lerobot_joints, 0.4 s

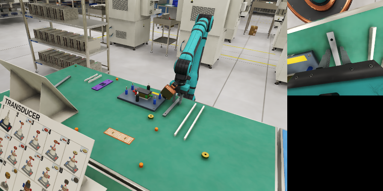R joints 15 -25 137 0 68 7, 366 -80 814, 0 0 -100, 37 93 0, 31. Camera 1453 -149 1460, -86 -11 -50, -16 99 6
{"j1.pos": 14.6, "j2.pos": -25.1, "j3.pos": 136.7, "j4.pos": -0.2, "j5.pos": 68.4, "j6.pos": 7.1, "grip.pos": 28}

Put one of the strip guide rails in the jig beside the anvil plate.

{"j1.pos": 14.5, "j2.pos": -25.1, "j3.pos": 136.6, "j4.pos": -0.2, "j5.pos": 68.5, "j6.pos": 7.7, "grip.pos": 0}
